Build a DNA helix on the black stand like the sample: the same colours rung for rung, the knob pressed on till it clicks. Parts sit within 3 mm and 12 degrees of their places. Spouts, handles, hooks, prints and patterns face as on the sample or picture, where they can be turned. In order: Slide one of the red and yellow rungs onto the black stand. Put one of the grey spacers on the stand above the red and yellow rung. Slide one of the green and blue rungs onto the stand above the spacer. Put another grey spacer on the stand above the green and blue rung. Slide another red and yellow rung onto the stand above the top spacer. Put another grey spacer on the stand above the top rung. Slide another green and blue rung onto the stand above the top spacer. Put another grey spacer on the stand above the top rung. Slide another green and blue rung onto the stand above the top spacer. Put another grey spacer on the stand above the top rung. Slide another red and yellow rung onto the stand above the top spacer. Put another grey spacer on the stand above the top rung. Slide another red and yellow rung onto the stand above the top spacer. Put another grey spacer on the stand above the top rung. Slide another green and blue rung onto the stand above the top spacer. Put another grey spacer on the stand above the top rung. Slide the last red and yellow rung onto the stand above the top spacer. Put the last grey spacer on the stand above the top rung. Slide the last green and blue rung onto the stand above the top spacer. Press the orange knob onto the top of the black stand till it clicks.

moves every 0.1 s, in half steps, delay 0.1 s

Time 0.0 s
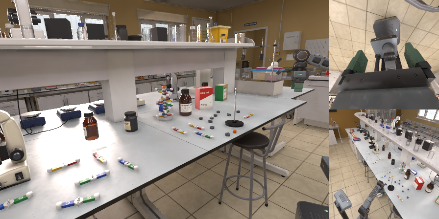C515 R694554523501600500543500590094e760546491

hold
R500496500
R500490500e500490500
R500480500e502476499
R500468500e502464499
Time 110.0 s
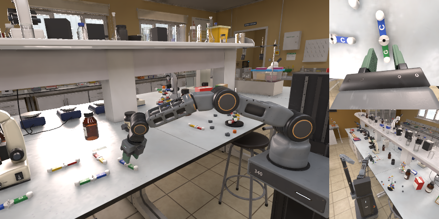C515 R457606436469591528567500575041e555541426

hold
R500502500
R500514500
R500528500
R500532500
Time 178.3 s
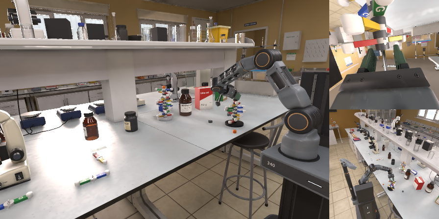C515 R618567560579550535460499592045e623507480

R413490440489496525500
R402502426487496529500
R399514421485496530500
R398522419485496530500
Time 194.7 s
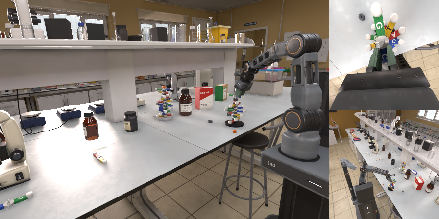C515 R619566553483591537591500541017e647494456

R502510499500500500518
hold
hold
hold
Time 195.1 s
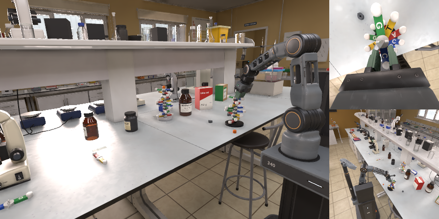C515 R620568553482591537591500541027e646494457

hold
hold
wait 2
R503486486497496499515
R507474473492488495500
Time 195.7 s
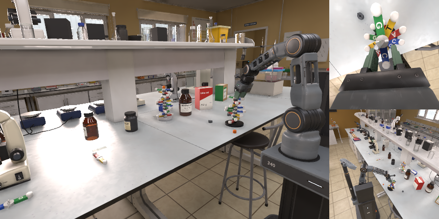C515 R620568553483591537591500541035e646494457

R500470465482468490500
R486476464474448483500
R469488472469438476500
R459496478471434471500
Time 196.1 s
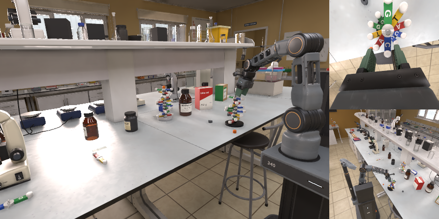C515 R619562546483596523580500560050e647494455

R452506487475434466500
R450510495478434464500
R453514503481436460500
R456518512486438457500
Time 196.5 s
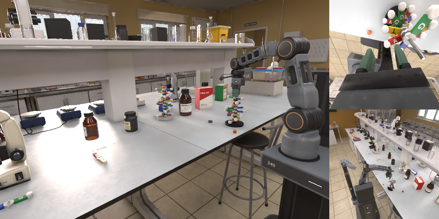C515 R610563543502600500542500591050e640497466

R457524521493438453500
R461526528497440453500
R463528536503442451500
R466530541508442451500
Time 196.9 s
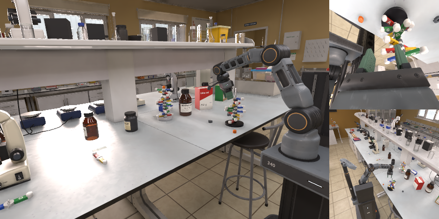C515 R601567547536593501497500600050e628503477

R467534546513442452500
R467536550520442455500
R466540553523440461500
R466544556526436466500
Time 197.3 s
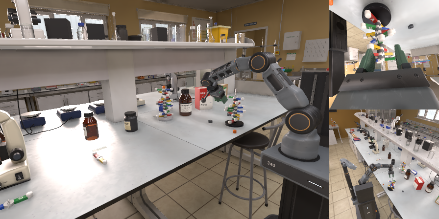C515 R594574557560574530455500589050e617511482

R467548555526434473500
R468552552522434482500
R469556549517432490500
R473560544513432495500
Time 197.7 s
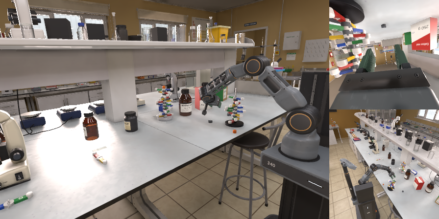C515 R586584569550553569419500559050e612514483

R478558537507436500500
R481556527501440502500
R487548517497448502500
R493540509495460503500
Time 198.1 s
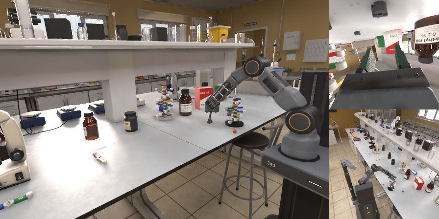C515 R580596577513546588401500515050e614515486

R498532504495474503500
R500526500497486502500
R500516500
R502506499
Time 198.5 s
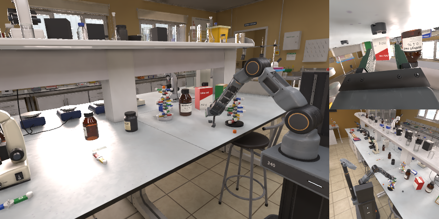C515 R579603579494549587400499493050e616516489

hold
hold
R500514500
R500528500
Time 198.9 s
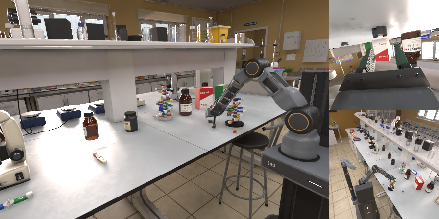C515 R579604578493549587400499493050e616517489

R500534500
R502530499
R502522499
R500516500500500500460
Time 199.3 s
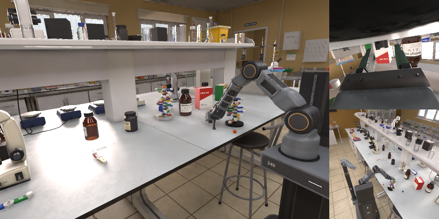C515 R579610578493549587400499493050e614520492

R498508501500500500460
R500502500500500500460
hold
R500500500500500500460
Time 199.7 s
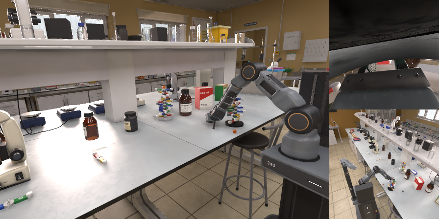C515 R579612578493549587400499493037e614522493

R500500500500500500467
hold
hold
R500496500
R500480500502502499500
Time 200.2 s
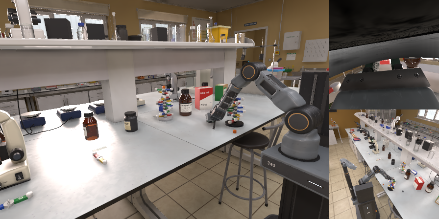C515 R579612578493549587400499493028e614521493

R504458500504508500500
R514430496513526499500
R526412494522542498500
R537402485524554497500
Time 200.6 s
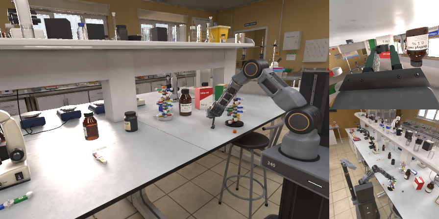C515 R581601578505543590400499506028e614518489

R549400480520560495500
R553402475513564495500
R555404472507564496500
R559406470500566500500
